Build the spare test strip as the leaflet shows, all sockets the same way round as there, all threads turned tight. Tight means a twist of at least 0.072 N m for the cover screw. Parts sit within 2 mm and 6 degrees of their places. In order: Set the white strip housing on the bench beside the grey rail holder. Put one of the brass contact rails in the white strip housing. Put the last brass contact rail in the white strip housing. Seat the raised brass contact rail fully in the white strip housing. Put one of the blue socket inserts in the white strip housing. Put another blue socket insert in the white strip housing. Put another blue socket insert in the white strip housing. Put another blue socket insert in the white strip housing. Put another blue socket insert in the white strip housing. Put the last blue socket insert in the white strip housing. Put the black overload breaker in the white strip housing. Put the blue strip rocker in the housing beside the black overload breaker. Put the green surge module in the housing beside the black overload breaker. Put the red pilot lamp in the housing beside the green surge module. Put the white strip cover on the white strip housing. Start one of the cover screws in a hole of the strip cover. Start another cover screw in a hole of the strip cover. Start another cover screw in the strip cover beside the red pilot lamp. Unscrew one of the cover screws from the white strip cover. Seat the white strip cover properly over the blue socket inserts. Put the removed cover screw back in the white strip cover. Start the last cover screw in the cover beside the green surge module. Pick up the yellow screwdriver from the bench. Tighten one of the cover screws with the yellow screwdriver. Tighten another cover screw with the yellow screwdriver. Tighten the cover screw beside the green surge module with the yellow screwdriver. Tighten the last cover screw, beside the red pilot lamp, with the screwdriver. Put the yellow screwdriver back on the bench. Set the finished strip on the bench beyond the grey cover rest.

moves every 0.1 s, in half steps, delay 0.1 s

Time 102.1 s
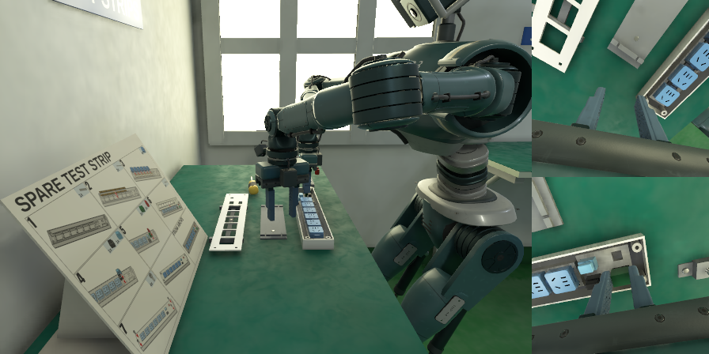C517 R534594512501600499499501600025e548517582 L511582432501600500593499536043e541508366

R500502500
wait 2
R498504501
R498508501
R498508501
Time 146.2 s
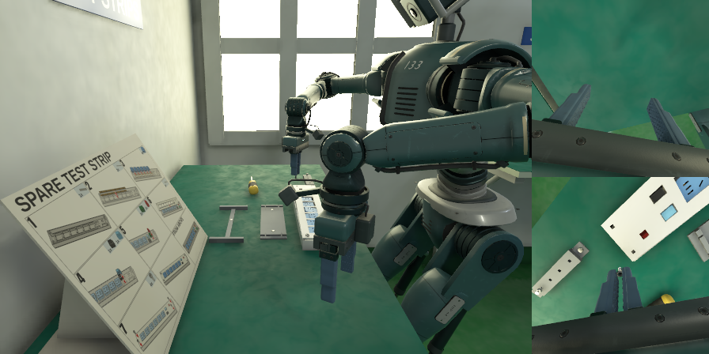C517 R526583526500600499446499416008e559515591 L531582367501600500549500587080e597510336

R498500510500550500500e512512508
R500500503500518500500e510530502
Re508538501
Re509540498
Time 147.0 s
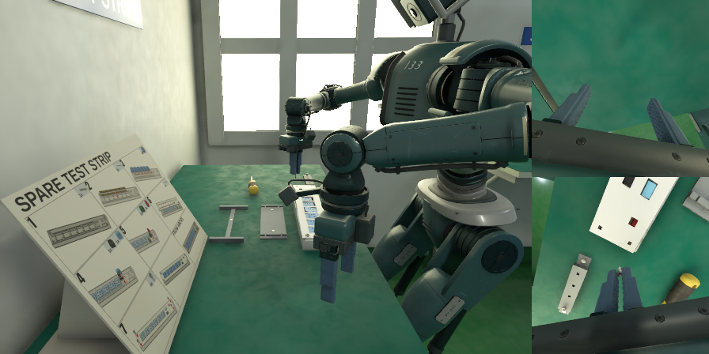C517 R526583528500600500423500436008e564527592 L531582367501600500549500587080e597510336

Re512540492 L500500500500500500506
R500500503500522500500 L501500510500502500500
R500502513500556500500e514516501 L499502524500506500500
R500500518500580500500e516506507 L500502550500512500500
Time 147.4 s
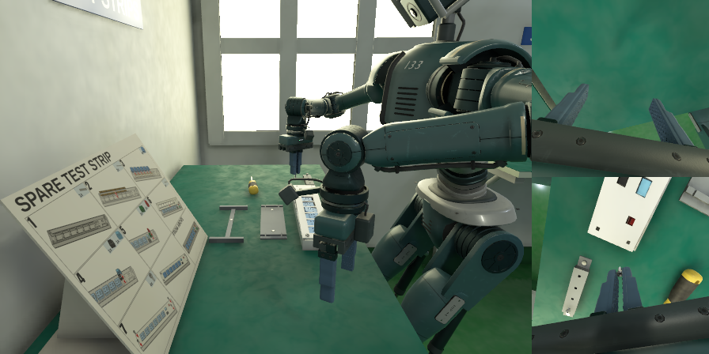C517 R526583529499600500416499446008e566534591 L531582369501600500550500586086e596510336

R501500520499584498500 L502502577500518500500
R498500520500584500500 L501504601500524500500
R500502521500584500500e510500502 L500506618500528500500e412488522
R500500521500586500500e515498508 L502506626500530500500e395484534
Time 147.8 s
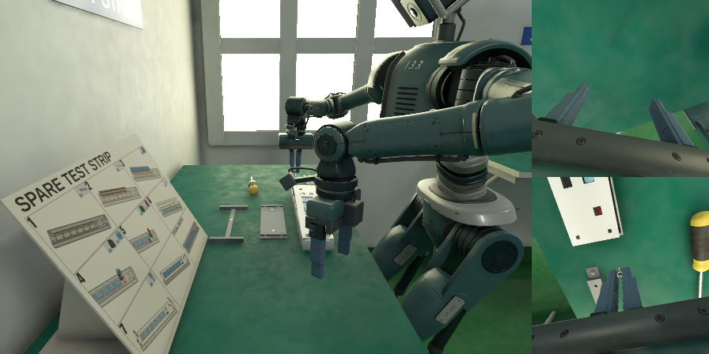C517 R526583533499600500400499505008e570535593 L531583387500600500563500578086e587510337

R501500520499586498500 L502504629500530500500
R498500520500586500500 L503506631500532500500
R498502520500586500500 L503506631500532500500
R501500520500584500500 L502506629502530499500e389500589
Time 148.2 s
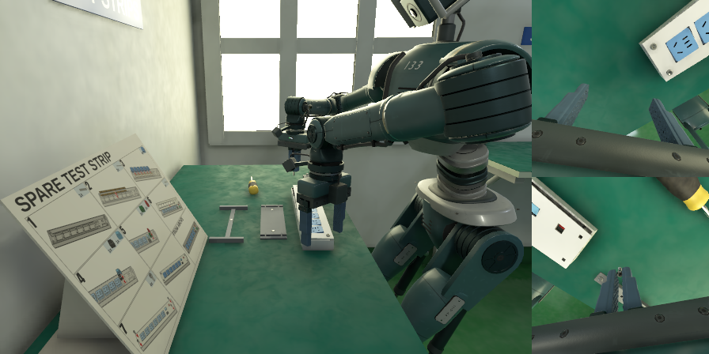C517 R526583538499600501424499565008e573534595 L531584415500600499579500561086e562508347

R501500520500584500500 L502506629503530500500e400502598
R500500521500586500500 L502504632501532502500e407504610
R498500520500586500500 L502504629500532500500e421510617
R500500518500586500500 L502506629502532499500e434512624
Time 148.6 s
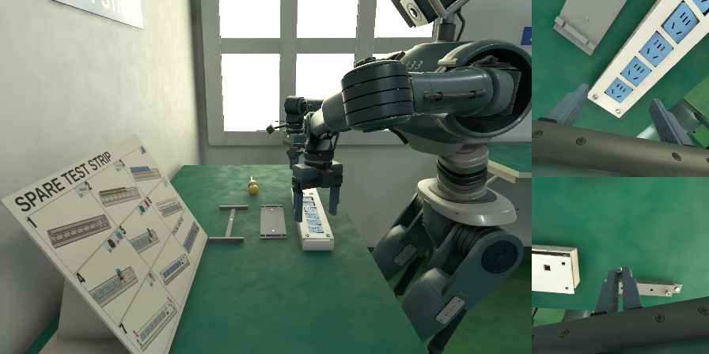C517 R526583542499600501477499597008e576534596 L532585444500600499591500541086e539508369

R501500520499586498500 L503506631503532500500
R501500520499586498500 L502504632501530502500
R501500520500586500500 L502504632501530502500
R500500521500584500500 L501506619500530500500
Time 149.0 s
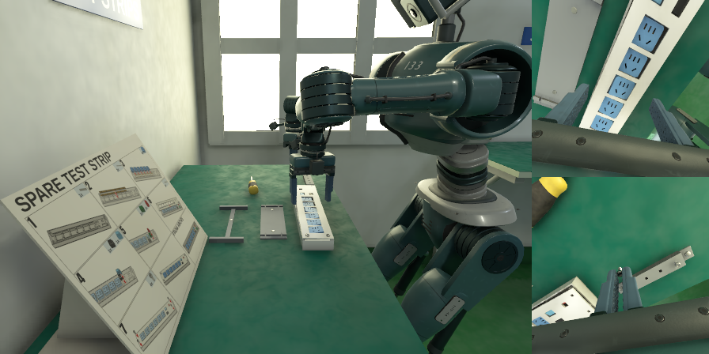C517 R526583547500600501540499592008e579533598 L532587472500600500598500519086e527511396

R498500520500584500500 L501504607502526499500
R500500518500584500500 L502504582503520500500
R501502520500586500500 L498502554501514502500
R501500520499586498500 L499500530501508502500
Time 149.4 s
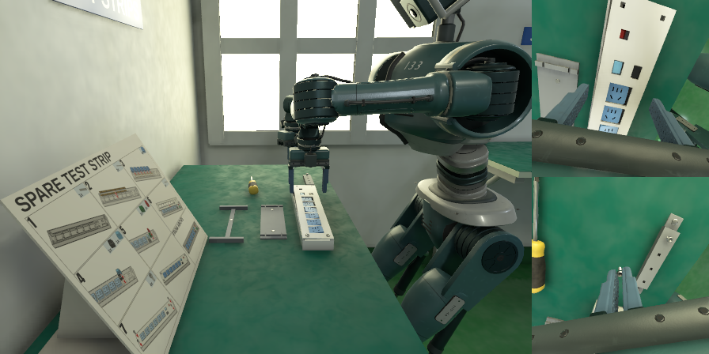C517 R526583551500600501587500550008e582532599 L533588493501600500600499501086e526515419

R500500518499584498500 L499500511
R500500518500586497500
R498500520502586499500
R500500521500584500500e510484505
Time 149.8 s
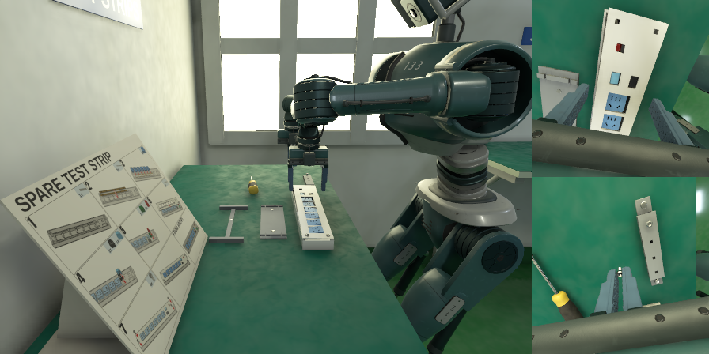C517 R526583555501600500599499488008e584530600 L532588496500600500600500499086e526515422

R500500518500582500500
R500500516500564500500
R501502507500538500500
R501500504500520500500
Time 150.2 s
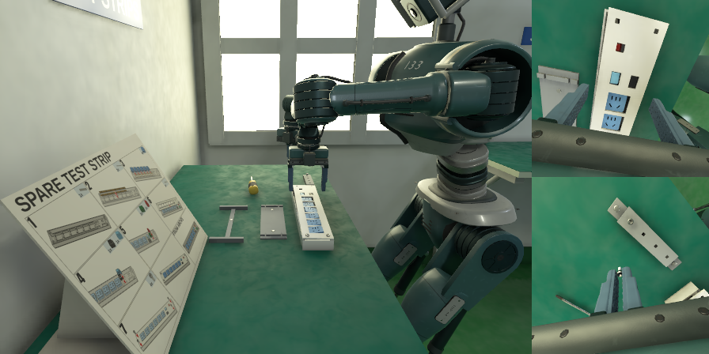C517 R526583559500600500580500440008e587528601 L532588496500600501600500499086e526515422

R500500503500514500500
R500500503500514500500
R500500503500514500500e503522495
R495498497500510500500e503564482
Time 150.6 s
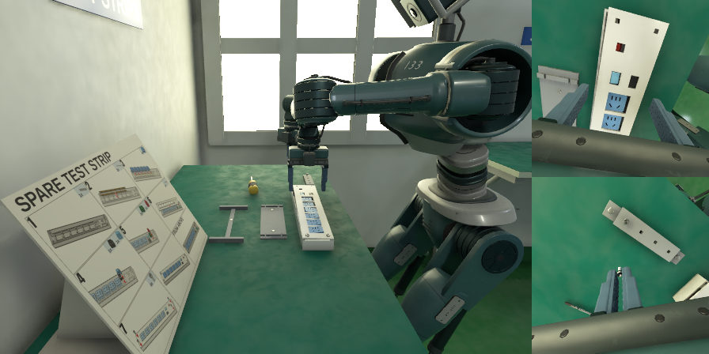C517 R526583560500600500572500431008e587527601 L532588496500600501600500499086e526515422

R497500500499514498500e509606464
R504504507499518498500e514602457
R505508509502518499500e513576463
R501506504503512500500e505540478
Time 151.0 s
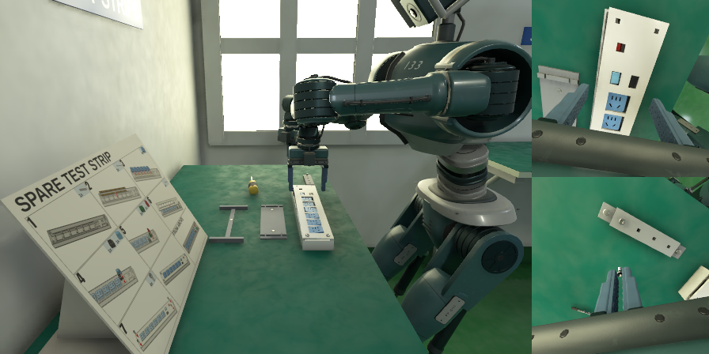C517 R526584560501600499564499423008e589545595 L532588496500600501600500499086e526515422

hold
R500500500500500500500
hold
L500502500
L500510500
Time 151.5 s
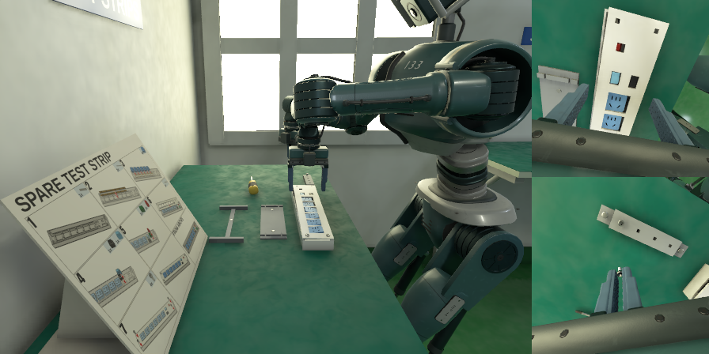C517 R526584560501600500561499421008e590550592 L532588496500600501600500499086e526515422

L500520500
L500524500
L500524500
L500516500
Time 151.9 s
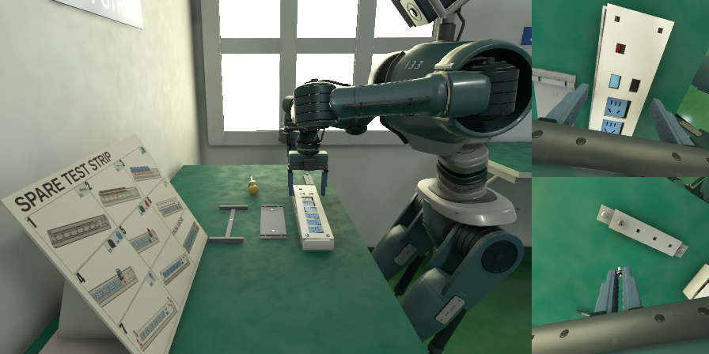C517 R526584560501600500561499421008e590550592 L532592496500600501600500499086e527517423

hold
hold
L500500500500500500460
L500500500500500500460
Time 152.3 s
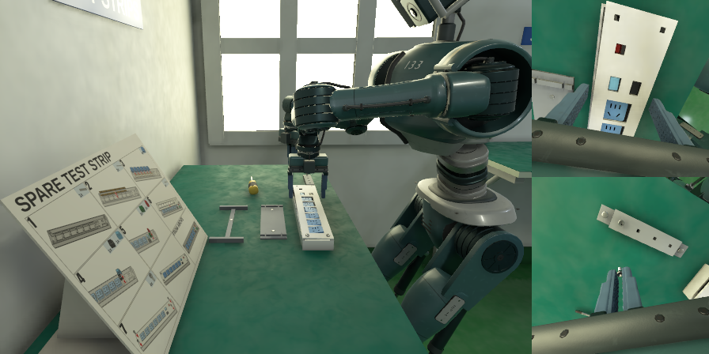C517 R526584560501600500561499421008e590550592 L533593496500600501600500499086e527518423

L500500500500500500460
L500500500500500500460
L500500500500500500490
L499498498500500500490
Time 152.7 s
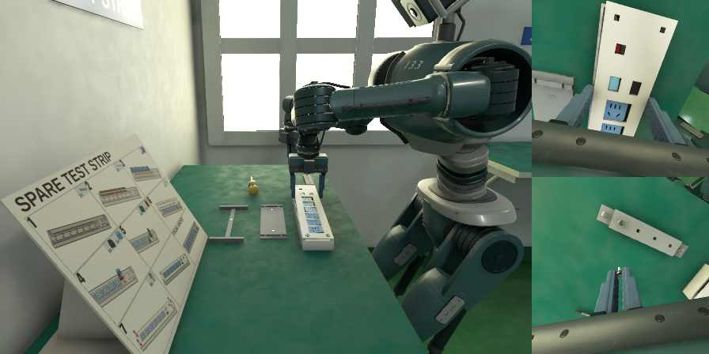C517 R526584560501600500561499421008e590550592 L533593496500600501600500499072e527518423

L497498500500498500490
L497498500
L496498501
L496498501500498500500
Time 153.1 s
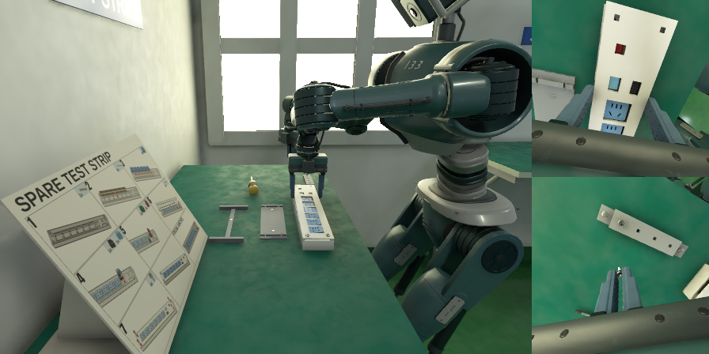C517 R526584560501600500561499421008e590550592 L532593496500600501600500500072e527518423

L497500500
L499500498
hold
hold
L500502500
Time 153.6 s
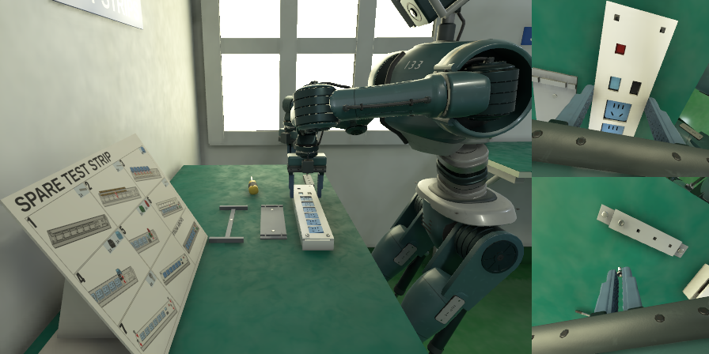C517 R526584560501600500561499421008e590550592 L531593495500600501600500501072e527518422

L500504500
L500504500
L500506500
hold
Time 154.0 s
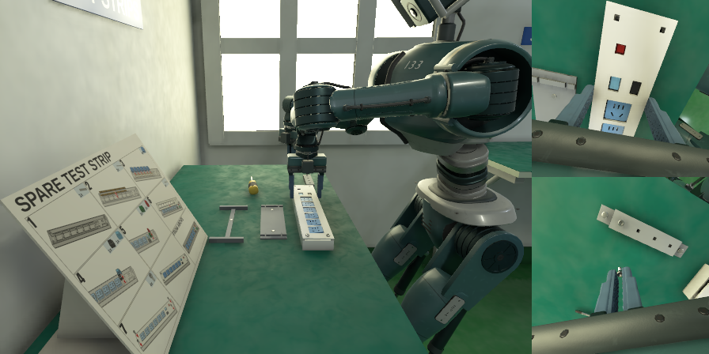C517 R526584560501600500561499421008e590550592 L532593495500600500600500501072e527518423

L498506501
hold
hold
hold
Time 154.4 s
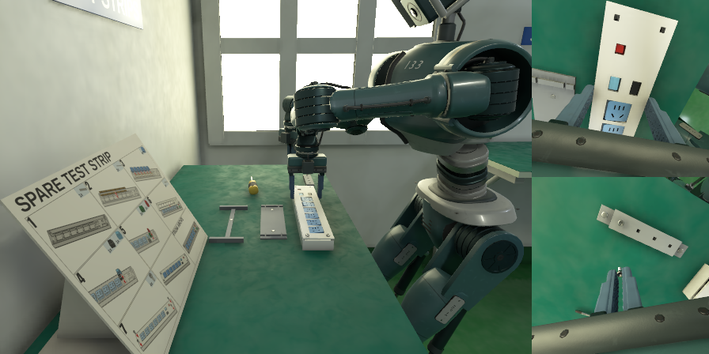C517 R526584560501600500561499421008e590550592 L532594495501600500600499501072e527518423

hold
hold
hold
L497502500
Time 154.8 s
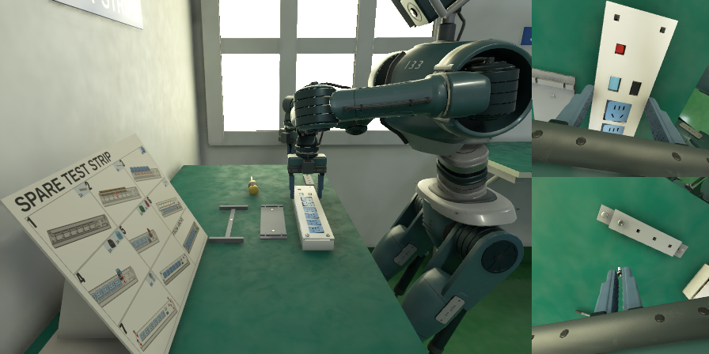C517 R526584560501600500561499421008e590550592 L532594495501600500600499500072e527518423

hold
L498500501
L500500500
hold
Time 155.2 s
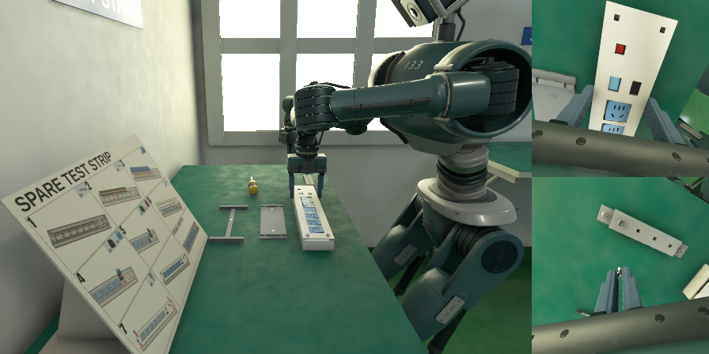C517 R526584560501600500561499421008e590550592 L532593496500600500600500501072e527518423

hold
hold
L500500500
L500498500
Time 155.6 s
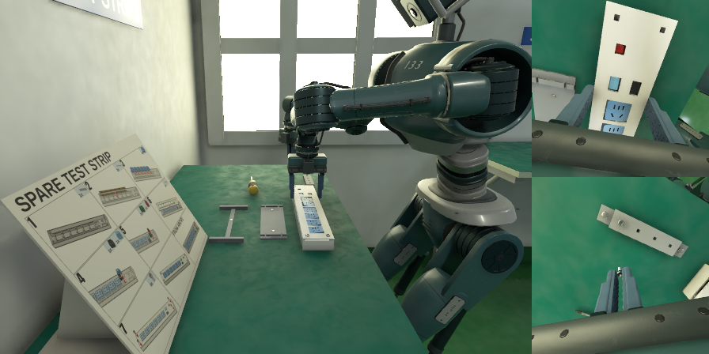C517 R526584560501600500561499421008e590550592 L532593496500600501600500501072e527518423

hold
hold
hold
hold
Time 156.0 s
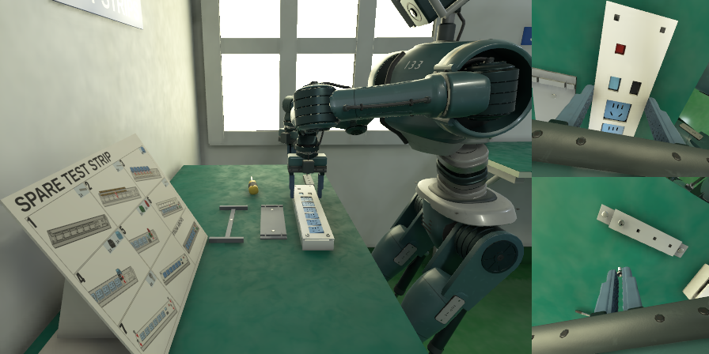C517 R526584560501600500561499421008e590550592 L532593495500600501600500501072e527518422

L500498500
hold
hold
hold
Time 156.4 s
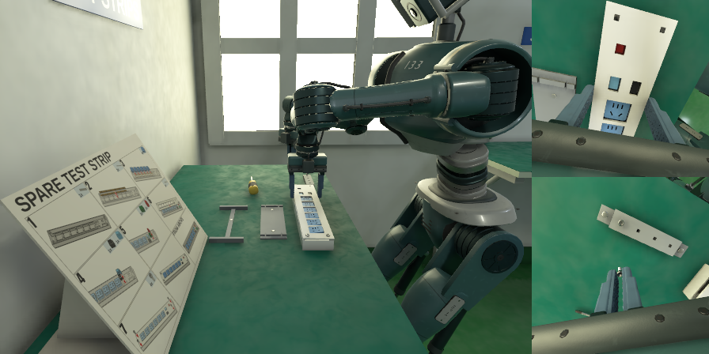C517 R526584560501600500561499421008e590550592 L532593495500600501600500501072e527518422

L500502500
hold
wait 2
L498500501
hold
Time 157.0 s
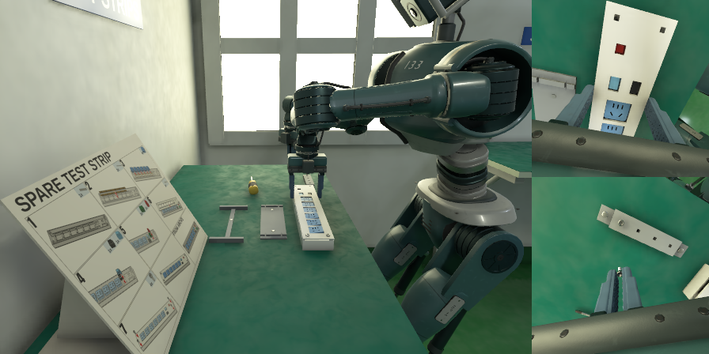C517 R526584560501600500561499421008e590550592 L532593495500600501600500501072e527518423

hold
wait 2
L500502500
hold
L500504500
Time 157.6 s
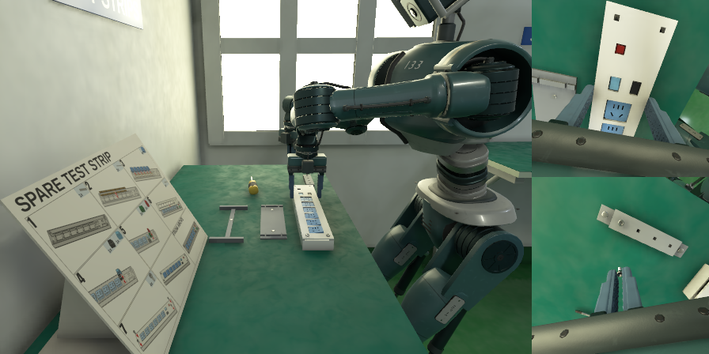C517 R526584560501600500561499421008e590550592 L531593496500600501600500501072e527518423

L500504500
hold
L500502500
hold
hold
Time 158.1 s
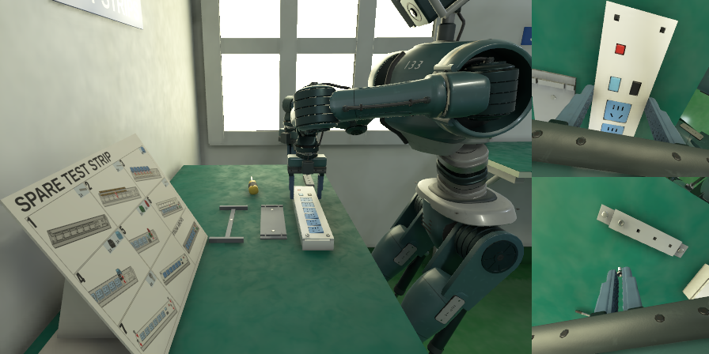C517 R526584560501600500561499421008e590550592 L532594496500600500600500500072e527518423

hold
L500500500500500500510
hold
hold
hold
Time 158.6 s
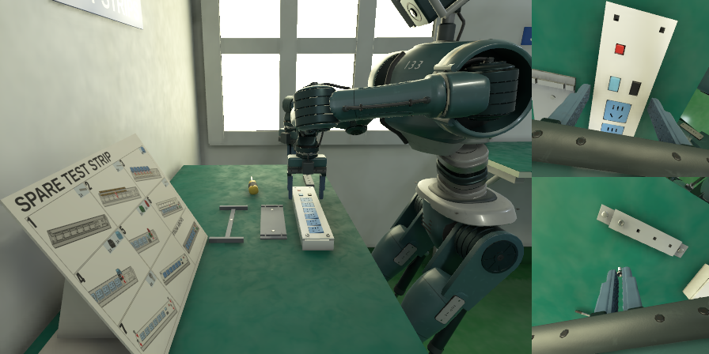C517 R526584560501600500561499421008e590550592 L532594496500600500600500500082e527518423

hold
hold
L500490500
L500482497500500500465
L499480477
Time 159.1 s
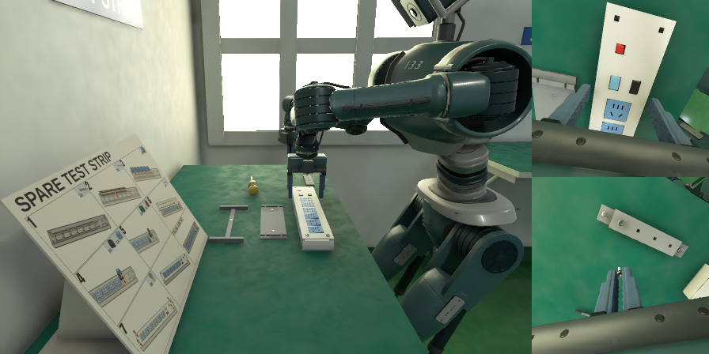C517 R526584560501600500561499421008e590550592 L532593496500600500600500501081e527518423

L501486455
L500492438
L500498432
L500500432
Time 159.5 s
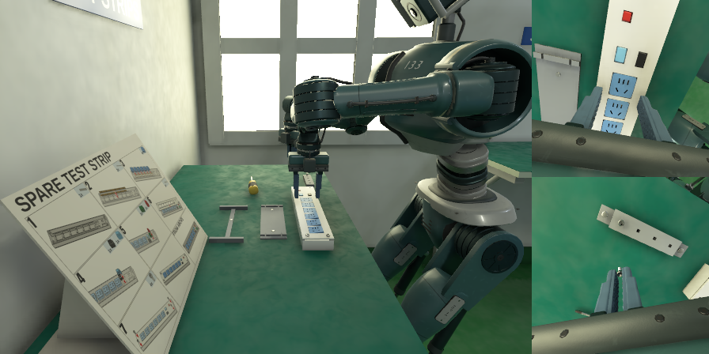C517 R526584560501600500561499421008e590550592 L532590485500600500600500501047e526515414

L501502442500500500500
L501510460
L500516482
L500514494
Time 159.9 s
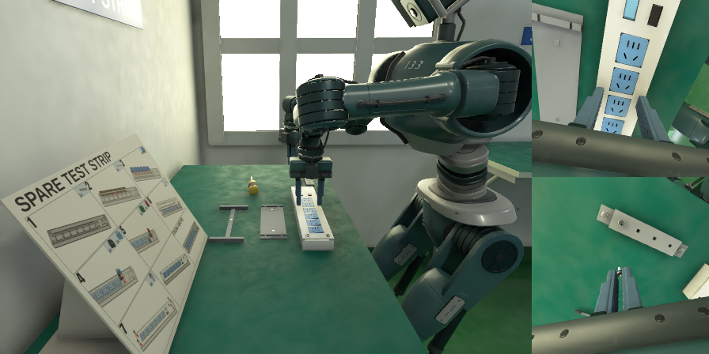C517 R526584560501600500561499421008e590550592 L532591474500600501600500501047e526514402

hold
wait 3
L498502501
L498504501
L500506500
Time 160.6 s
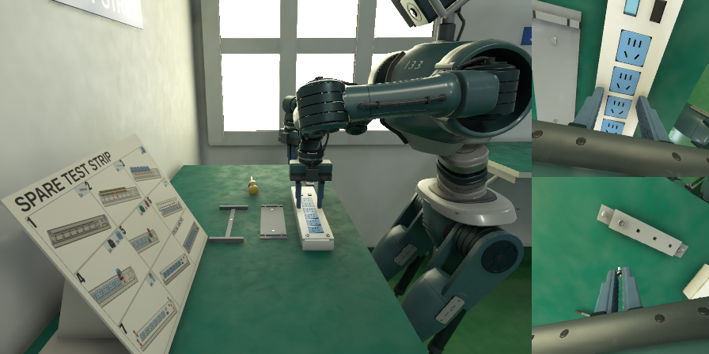C517 R526584560501600500561499421008e590550592 L532593474500600500600500501047e527515402

L500506500
L500508500
L500510500
L500500500
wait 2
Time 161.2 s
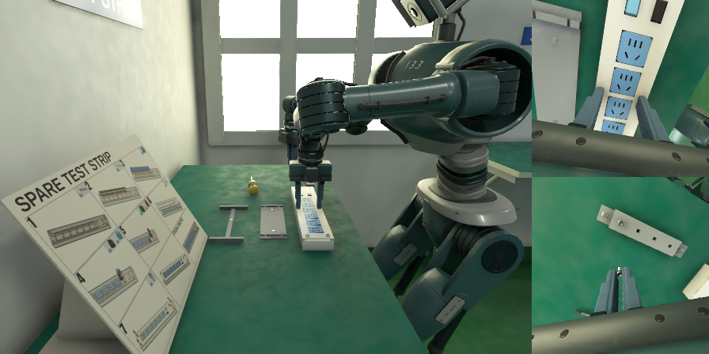C517 R526584560501600500561499421008e590550592 L532593474500600500600500501047e527516402

hold
hold
hold
R500490500500496500500 L502488499500500500479
R500482497500488500500 L504478492501500504500
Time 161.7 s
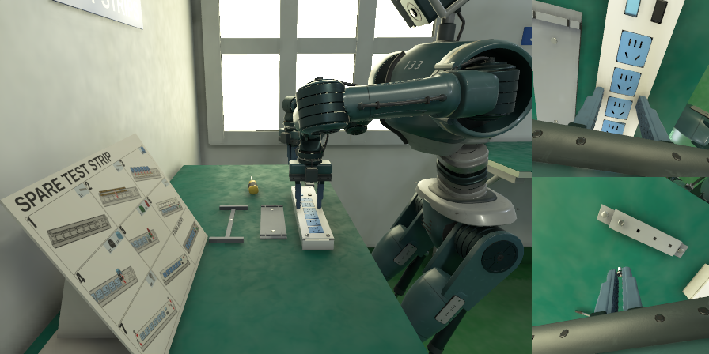C517 R526584560501600500562499421008e590550592 L532593474500600500600500500047e527516402

R499486493500470500500e492470515 L509484474500500516500
R500494487500450500500e491466518 L518496453499500527500
R499498483501432502500e488470513 L523502444500498531500
R499500480500418503500e490470513 L523504447500498528500
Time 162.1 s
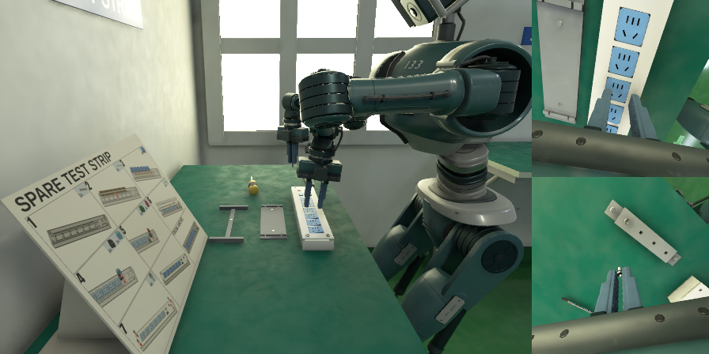C517 R526582558501600500581499441008e588545595 L534590467486599500599514500026e527512398

R500500479498408501500e488478508 L518506459501500523500
R501500476500404500500e484490500 L512508474500500516500
R498500476501402502500e483498496 L505506488
R498500476501402502500 L502502496498500501500
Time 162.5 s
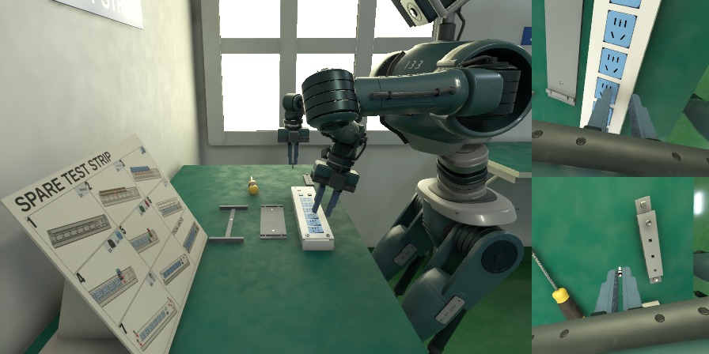C517 R526582554501600501600499506008e585541596 L538591460471596501596529501026e528512393

R499500477500400500500
R499498477500400500500
R499500474498400501500
R499500474498402501500
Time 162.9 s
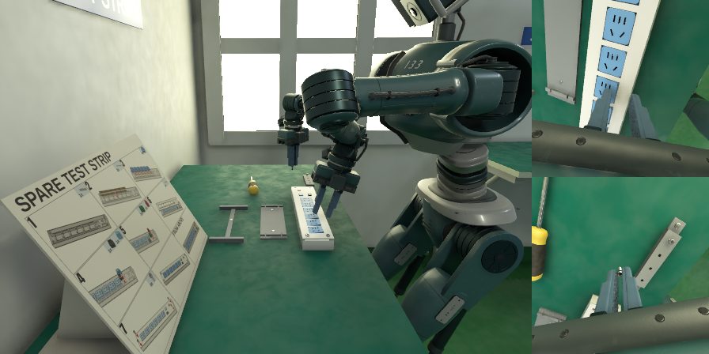C517 R526582548500600501569499573008e582541595 L538591459471596501596529501026e528512393

R499500477500402500500
R499500477501400502500
R501500476501400502500
R499498474500400500500
